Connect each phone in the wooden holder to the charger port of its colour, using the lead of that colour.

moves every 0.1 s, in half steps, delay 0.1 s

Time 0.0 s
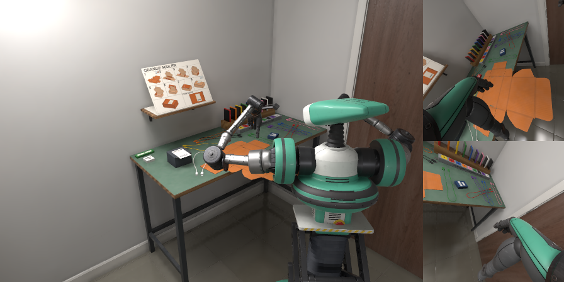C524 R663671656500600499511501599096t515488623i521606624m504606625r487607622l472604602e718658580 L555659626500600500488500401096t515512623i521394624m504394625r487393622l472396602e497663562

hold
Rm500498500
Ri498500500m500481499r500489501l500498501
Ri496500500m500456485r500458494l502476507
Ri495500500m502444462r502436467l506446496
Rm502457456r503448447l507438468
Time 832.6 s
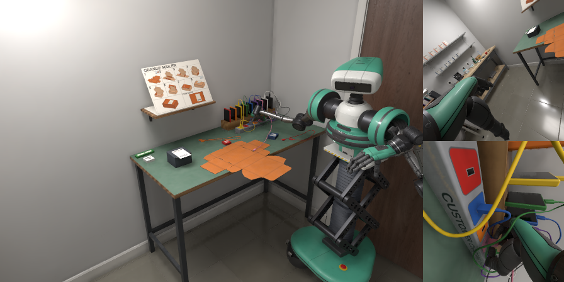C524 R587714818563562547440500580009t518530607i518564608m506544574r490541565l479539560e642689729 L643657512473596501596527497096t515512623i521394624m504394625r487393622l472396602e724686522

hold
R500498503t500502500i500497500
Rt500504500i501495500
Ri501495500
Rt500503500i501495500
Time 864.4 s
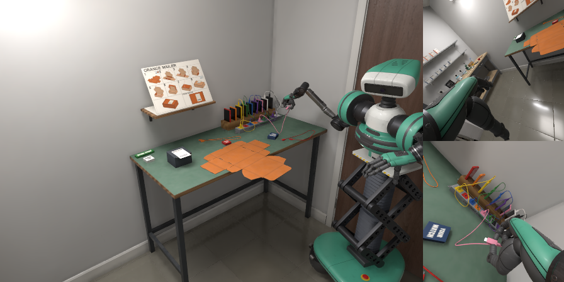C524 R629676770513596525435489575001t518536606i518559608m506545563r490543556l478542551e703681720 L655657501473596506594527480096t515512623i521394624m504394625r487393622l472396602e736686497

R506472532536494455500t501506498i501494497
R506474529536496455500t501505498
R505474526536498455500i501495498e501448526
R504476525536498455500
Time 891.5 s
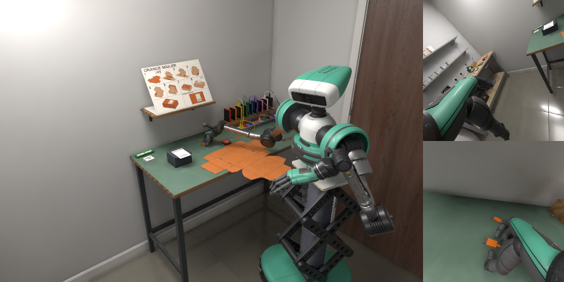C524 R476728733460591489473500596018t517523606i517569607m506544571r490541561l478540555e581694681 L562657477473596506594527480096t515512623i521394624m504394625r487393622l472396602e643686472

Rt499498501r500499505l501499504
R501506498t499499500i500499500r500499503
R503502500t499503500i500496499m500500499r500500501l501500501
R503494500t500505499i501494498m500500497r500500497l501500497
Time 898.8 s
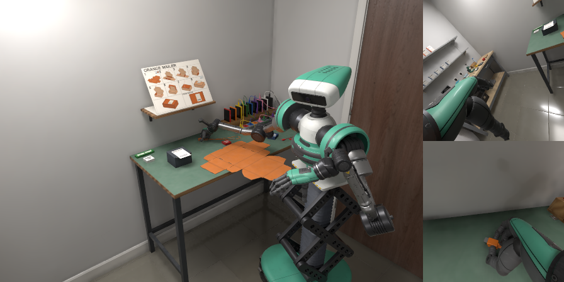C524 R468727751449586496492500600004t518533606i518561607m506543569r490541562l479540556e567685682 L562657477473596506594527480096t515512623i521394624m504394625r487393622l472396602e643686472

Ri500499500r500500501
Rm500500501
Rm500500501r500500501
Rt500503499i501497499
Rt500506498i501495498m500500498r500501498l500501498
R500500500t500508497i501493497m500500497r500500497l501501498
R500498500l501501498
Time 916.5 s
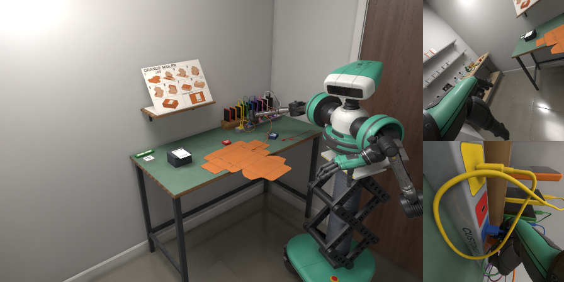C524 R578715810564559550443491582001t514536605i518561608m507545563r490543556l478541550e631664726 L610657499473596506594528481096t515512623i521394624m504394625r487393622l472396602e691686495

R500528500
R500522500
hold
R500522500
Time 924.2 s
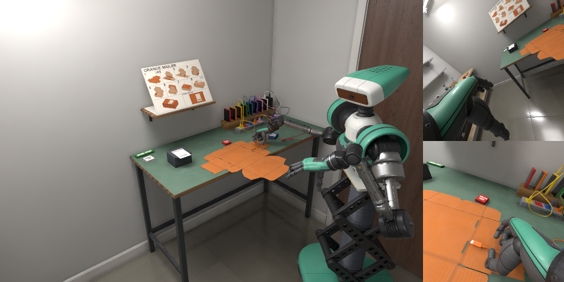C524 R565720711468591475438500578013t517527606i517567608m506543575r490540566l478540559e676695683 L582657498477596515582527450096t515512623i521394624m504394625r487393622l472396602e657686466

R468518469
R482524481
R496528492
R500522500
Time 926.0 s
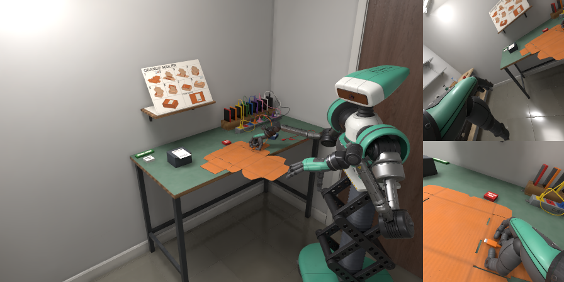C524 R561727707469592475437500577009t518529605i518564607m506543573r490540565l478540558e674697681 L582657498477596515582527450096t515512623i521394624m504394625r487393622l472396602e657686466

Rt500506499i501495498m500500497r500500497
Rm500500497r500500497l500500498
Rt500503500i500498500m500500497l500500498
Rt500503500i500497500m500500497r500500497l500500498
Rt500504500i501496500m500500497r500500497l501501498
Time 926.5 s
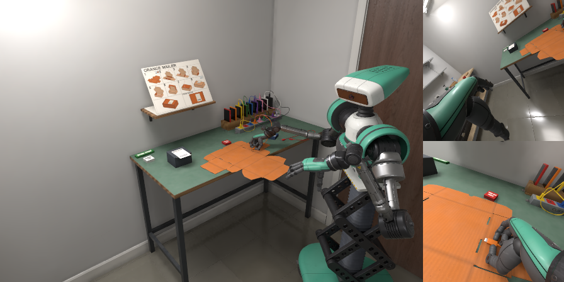C524 R561728707469592475437500577002t519534604i518560605m506543569r490540561l479540555e674697681 L582657498477596515582527450096t515512623i521394624m504394625r487393622l472396602e657686466

Rt500505499i501495499m500500497l500501498
Rm500500497r500501497l500501498
Rt500506498i501495498l500501498
Rm500501498
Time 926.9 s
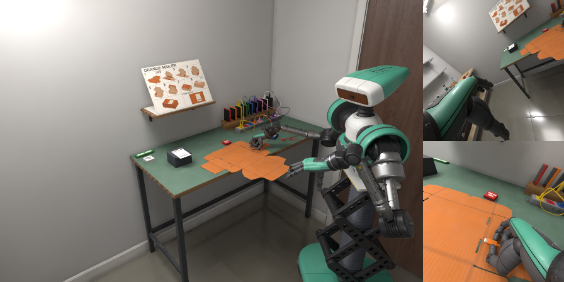C524 R561728707469592475437500577001t519535605i519559606m506543564r490541557l479541552e674697681 L582657498477596515582527449096t515512623i521394624m504394625r487393622l472396602e657686466

R500502500i501494498r500501499l500501499
R503492500m500501499
R508480503t499507498m500501499r499501499
R521458508499502502500t500506498r499501499
R539442514t500503499i500496498
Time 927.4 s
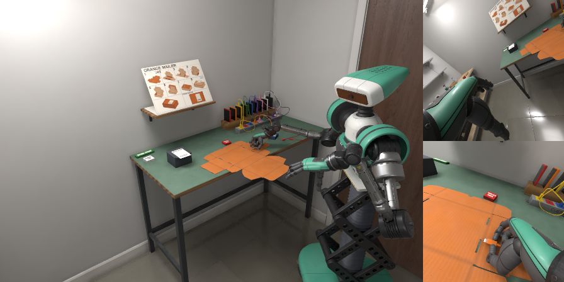C524 R562725708469592475437500577001t518535605i519559607m506545563r490542556l478542551e676696681 L582657498477596515582527449096t515512623i521394624m504394625r487393622l472396602e657686466

R556438522499504502500i500497498m500500501r500501500
R568444529499506502500i500496498
R578460539498506503500t500504498
R585476547497506500500t501505498i501495498
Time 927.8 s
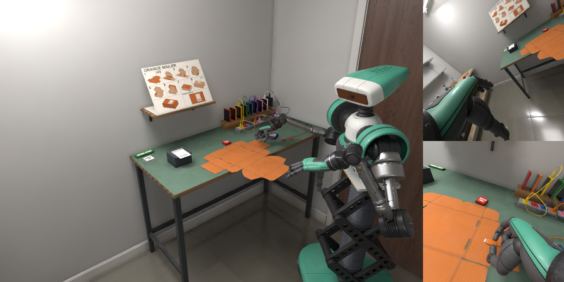C524 R575713713466591475440499580002t518535606i518559607m506545564r490543556l478542551e686695681 L582657498477596515582527449096t515512623i521394624m504394625r487393622l472396602e657686466

R589490552497506500500t501506497i501494497m500500499
R590496553499504502500i501493496
R591500556499504502500t500507497
R591500556499506502500t500504498i501495497r500500499
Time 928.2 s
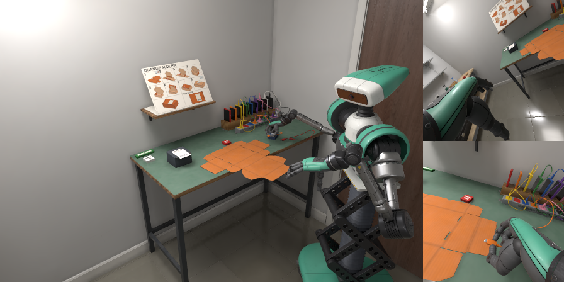C524 R593710724464590475443500582002t518535606i518559607m506545563r490543556l478542551e697695676 L582657498477596515582527449096t515512623i521394624m504394625r487393622l472396602e657686466

R589502555499506502500t500502499i501497499
R586504552499504502500m500500501r500500501
R575510547497504500500m500500502l500499501
R561520538t500503499
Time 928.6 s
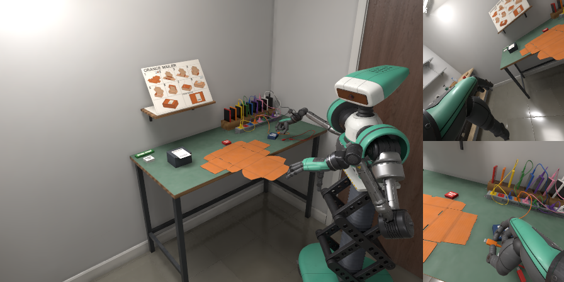C524 R612711735462589476446500584002t518535606i519559607m506545563r490543556l478542551e704695672 L582657498477596515582527449096t515512623i521394624m504394625r487393622l472396602e657686466

R543532530500502500500e517496490
R530540523l501500501
R521540518
R516536515
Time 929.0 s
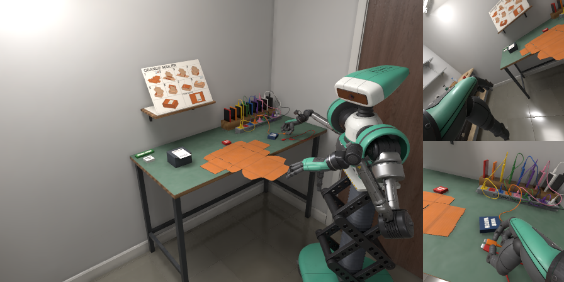C524 R621718741461589476447500585002t518535606i519559608m506545565r490543557l478541552e706694670 L582657498477596515582527449096t515512623i521394624m504394625r487393622l472396602e657686466

R510526510
R508518506
hold
hold
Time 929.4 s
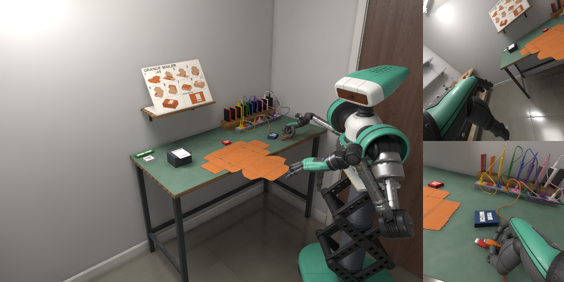C524 R623723743461589476447500585002t518535606i519559608m506545565r490543558l479541553e706695669 L582657498477596515582527449096t515512623i521394624m504394625r487393622l472396602e657686466

R500500500
hold
Rt501503499i500496498r500499500
R492500497499504502500
R486502492498506503500m500500501
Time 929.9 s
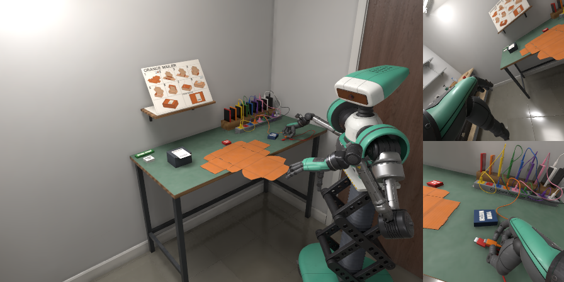C524 R623723743461589476447500585002t518535606i518559607m506545565r490542558l479541553e706695669 L582657498477596515582527449096t515512623i521394624m504394625r487393622l472396602e657686466

R486506489498506503500
R486508492498506503500
R491508496
R497508498499502502500
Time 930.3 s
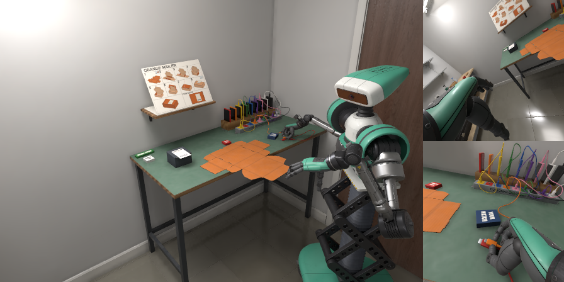C524 R620724741458588476451500587002t518535606i518559607m506545565r490542558l479541553e705697667 L582657498477596515582527449096t515512623i521394624m504394625r487393622l472396602e657686466

hold
hold
hold
R501504498t500502500i501498499m500499501r500500501l500499501
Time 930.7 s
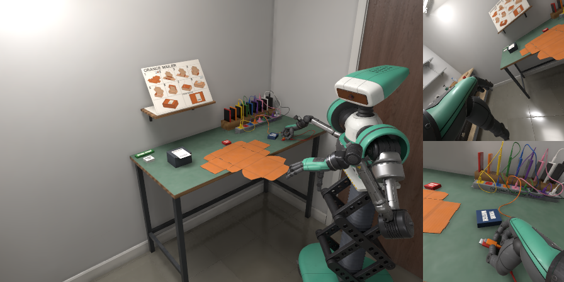C524 R619725741458587476452500588002t518535606i518559607m506545565r490542558l479541553e705697667 L582657498477596515582527449096t515512623i521394624m504394625r487393622l472396602e657686466

R501506498m500499502r500500502
R501508498499500504500i500498499l500499502
R501508498496500509500
R500510500493500512500m500500501
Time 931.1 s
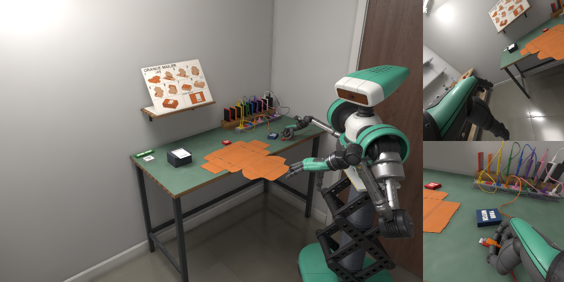C524 R620726741456586476452500588002t519535606i518559607m506544567r490542560l478540554e705698666 L582657498477596515582527450096t515512623i521394624m504394625r487393622l472396602e657686466

R500510500493500512500t499501500r500499501
R500510500496500509500i500498500m500500502r500499502l501500501
R500510500495500506500t499500500i500499500m500500502
Rm500500502r500500502l501500502
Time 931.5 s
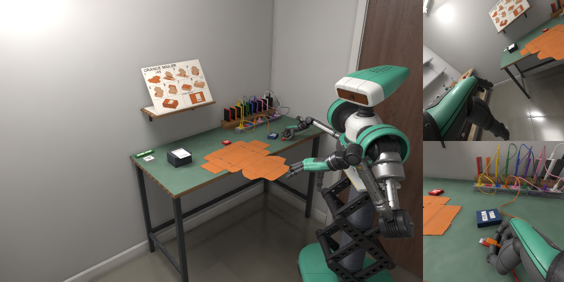C524 R619726741449582473452499588001t519535606i518559607m506544568r490541561l479540555e704699665 L582657498477596515582527450096t515512623i521394624m504394625r487393622l472396602e657686466

Rm500500502
hold
Rr500500501
Rm500500501l500500501
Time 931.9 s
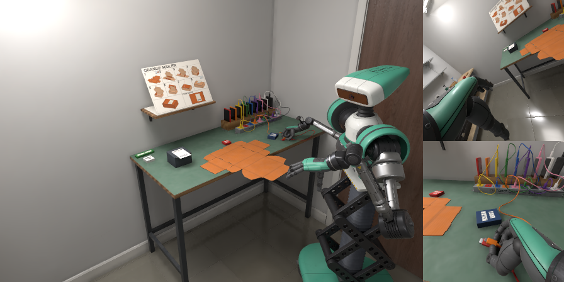C524 R620726741448581472452499588002t518534605i518559606m506543571r490541563l479540557e704699665 L582657498477596515582527450096t515512623i521394624m504394625r487393622l472396602e657686466

R498506499t500503500i500497500
Rt500507498i501494498m500500499r500500499l500500499
R498504499t501510496i502491496m500500497r500500497l500500498
R498502499t501511495i502490495
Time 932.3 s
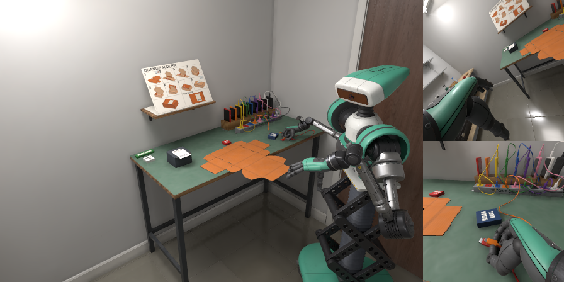C524 R620727741448581472452499588001t518535605i518559606m506543570r490541563l479540557e704699665 L582657498477596515582527450096t515512623i521394624m504394625r487393622l472396602e657686466

R498500499m500500497r500500497l501501498
R498498499m500500497r500500497l501501498
R498494499m500500497l500501498
R500490500t501507497i501493497m500500497r500501497l500500498
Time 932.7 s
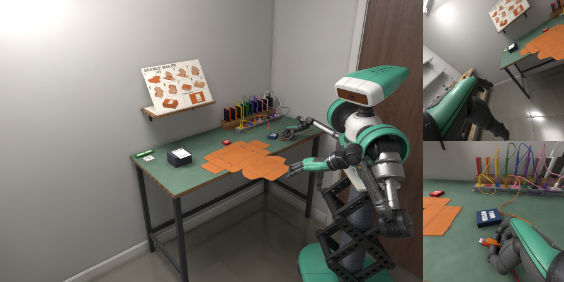C524 R619726741448581472452500588000t518536606i519559607m506543566r490541559l479541554e704699665 L582657498477596515582527450096t515512623i521394624m504394625r487393622l472396602e657686466

R502486501t501504498i501495498l500500498
R500484500m500501498l500501498
R500480500r499501499
R500478500m500501499r499501499
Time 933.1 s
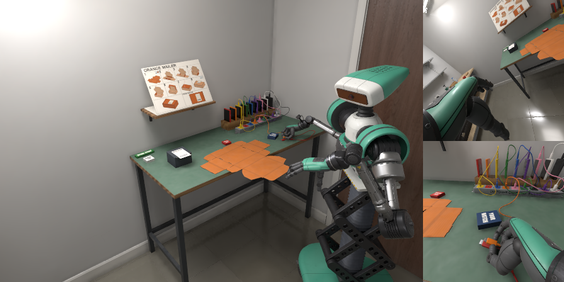C524 R619723741449581472452500588001t518535606i519559607m506544564r490542557l478541552e705698665 L582657498477596515582527450096t515512623i521394624m504394625r487393622l472396602e657686466

R500480500
hold
hold
hold
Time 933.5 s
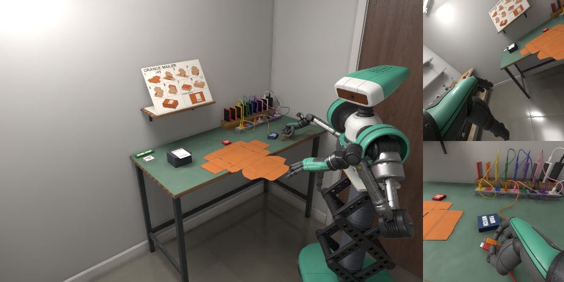C524 R619720741449581472452500588001t518535606i519559607m506545563r490543556l478542551e705698666 L582657498477596515582527449096t515512623i521394624m504394625r487393622l472396602e657686466

R500486500
R500472500
R499452504
R498436509
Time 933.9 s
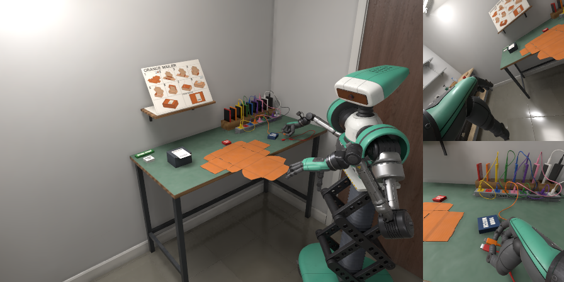C524 R619717741448581472452500588001t518535606i519559607m506545563r490543556l478542551e705697668 L582657498477596515582527449096t515512623i521394624m504394625r487393622l472396602e657686466

R498414516
R496398522
R494388528
R494384531
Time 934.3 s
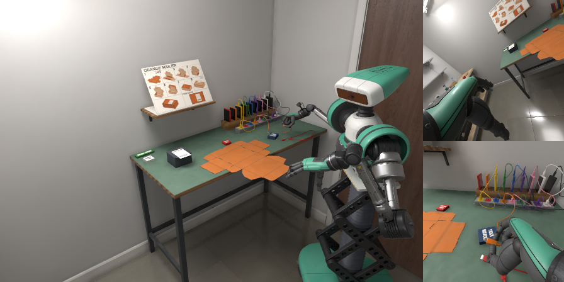C524 R619698745449581472452500588001t518535606i519559607m506545563r490543556l478542551e704691677 L582657498477596515582527449096t515512623i521394624m504394625r487393622l472396602e657686466

R496386529
R495396526
R496420519
R498448513
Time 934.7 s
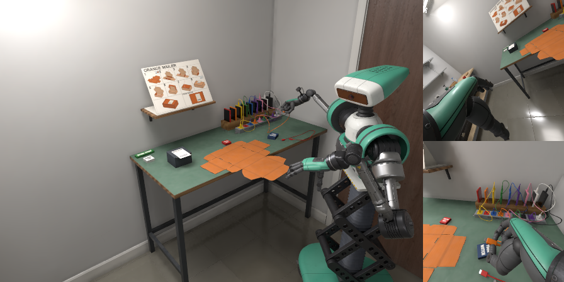C524 R618675751449581472452500587001t518535606i519559607m506545563r490543556l478542551e699682688 L582657498477596515582527449096t515512623i521394624m504394625r487393622l472396602e657686466

R498476506
R500492503
hold
hold
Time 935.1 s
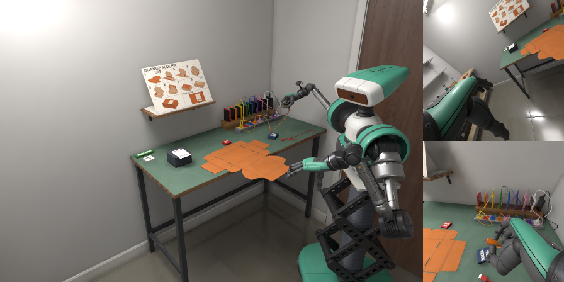C524 R617670752449581472452500588001t518535606i519559607m506545563r490543556l478542551e698680690 L582657498477596515582527449096t515512623i521394624m504394625r487393622l472396602e657686466

hold
R498500499
R494504495505498496500
R485510494514496491500e493506500
R476512489526494482500e480512500
R470508487536492475500e473516500
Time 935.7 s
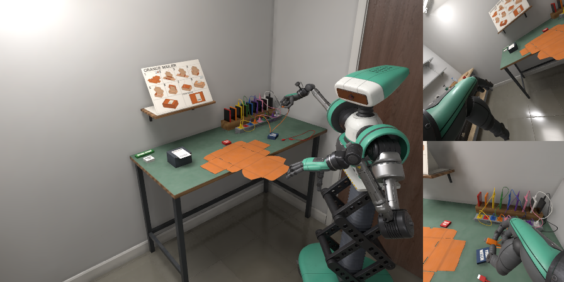C524 R616672751453585476450496586001t518535606i519559607m506545563r490543556l478542551e696681690 L582657498477596515582527449096t515512623i521394624m504394625r487393622l472396602e657686466

R468500486547492470500e470514500
R470488487555494466500e470512503
R474474488559498464500e472506507
R478462486562502461500e473500510
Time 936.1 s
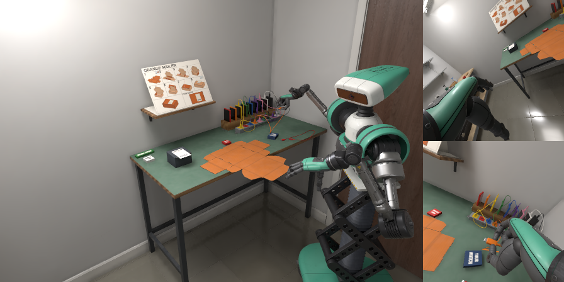C524 R610671750474596507443479579001t518535606i519559607m506545563r490543556l478542551e690684691 L582657498477596515582527449096t515512623i521394624m504394625r487393622l472396602e657686466

R482452484562504461500e473492512
R486442482560506463500e474486515
R490434477555508464500e470480520
R493428472550510467500e466476522
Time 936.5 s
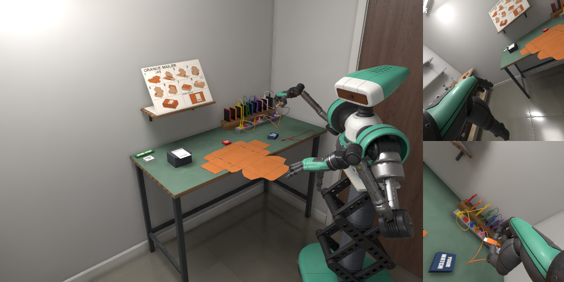C524 R607660748501587549437463568001t518535606i519559607m506545563r490543556l478542551e684681694 L582657498477596515582527450096t515512623i521394624m504394625r487393622l472396602e657686466

R497430470540510473500e467476520
R500442473528508479500e471478518
R503460482517504488500e479482512
R502482491508502493500
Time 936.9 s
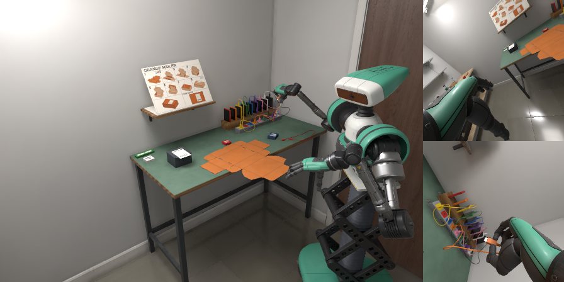C524 R607646742519569570433457561001t518535606i519559607m506545563r490543556l478542551e679677697 L582657498477596515582527449096t515512623i521394624m504394625r487393622l472396602e657686466

hold
hold
hold
hold
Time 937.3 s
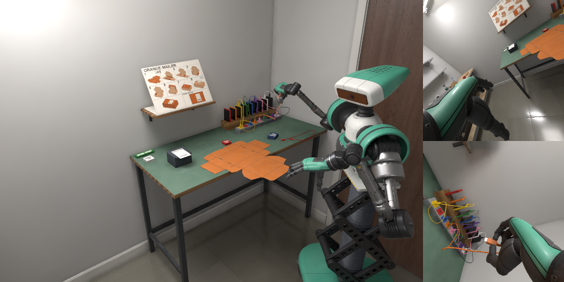C524 R608645742521567571433458561001t518535606i519559607m506545563r490543556l478542551e678676698 L582657498477596515582527449096t515512623i521394624m504394625r487393622l472396602e657686466

hold
B502496502
B506487505
B511475510
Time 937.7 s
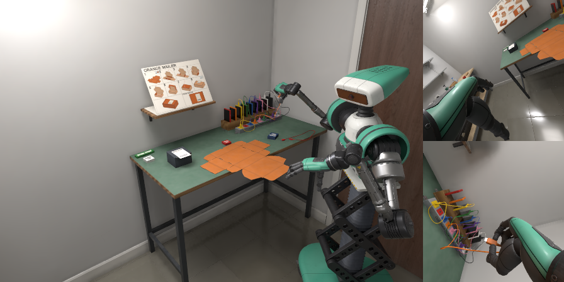C524 R607645742521567571432457560001t518535606i519559607m506545563r490543556l478542551e677676700 L582657498477596515582528450096t515512623i521394624m504394625r487393622l472396602e657686468

B517463515
B521454519
B525447522
B527443524
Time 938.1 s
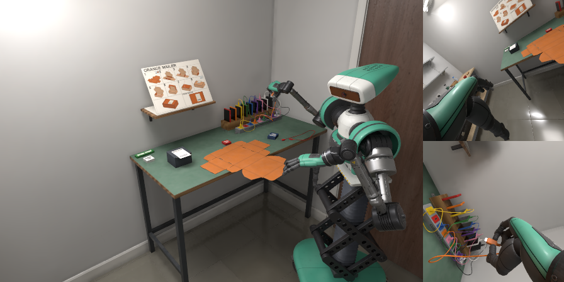C524 R592645756517568572430457557001t518535606i519559607m506545563r490543556l478542551e663676718 L579657511476596514584528454096t515512623i521394624m504394625r487393622l472396602e655686486

R500498500 B528442525
B527443524
B525447522
B522452520
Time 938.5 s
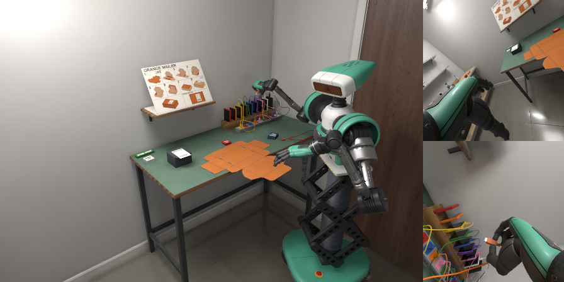C524 R569645774512568573426458552001t518535606i519559607m506545563r490543556l478542551e643676741 L573657529475596512587527460096t515512623i521394624m504394625r487393622l472396602e651686509

B518461517
B513471512
B507484507
hold
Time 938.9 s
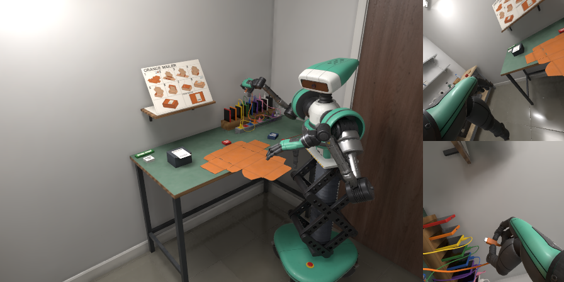C524 R554646786509568573424458549001t518535606i519559607m506545563r490543556l478542551e631676753 L568657541475596510589527464096t515512623i521394624m504394625r487393622l472396602e648686521

hold
hold
hold
hold
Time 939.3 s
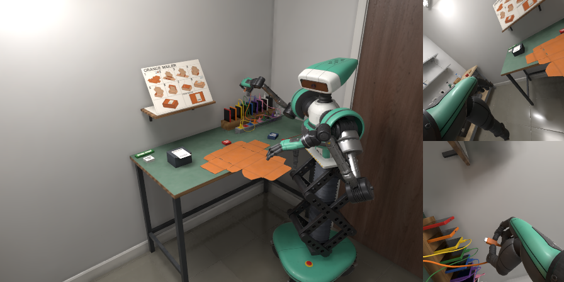C524 R554644784509567573424457548001t518535606i519559607m506545563r490543556l478542551e631676753 L570657539475596511589528464096t515512623i521394624m504394625r487393622l472396602e649686521

hold
hold
hold
hold
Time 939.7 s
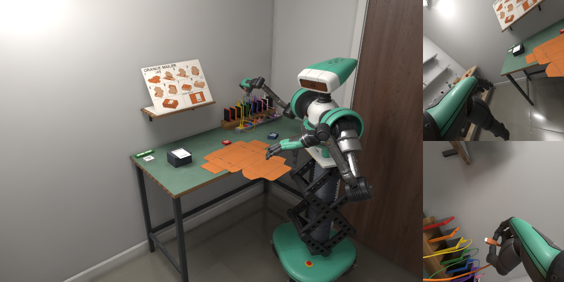C524 R554645785509568573423458548001t518535606i519559607m506545563r490543556l478542551e631676753 L569657540475596511589527464096t515512623i521394624m504394625r487393622l472396602e648686521

hold
hold
R491510506500508487500
R482520511501518476500
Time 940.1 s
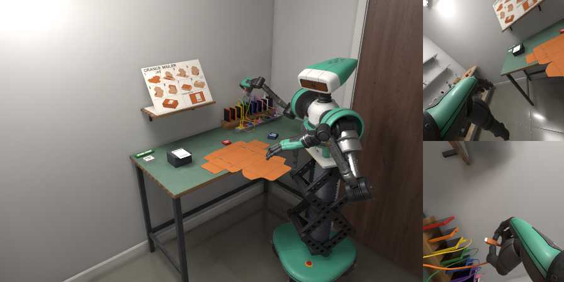C524 R554645785510568573423458549001t518535606i519559607m506545563r490543556l478542551e630675754 L569657540475596511589527464096t515512623i521394624m504394625r487393622l472396602e648686521

R472530517501526466500
R469536522500530460500t501504499i500494497
R473532520500526463500t502505499
R479524514501522468500t501506498i501493496
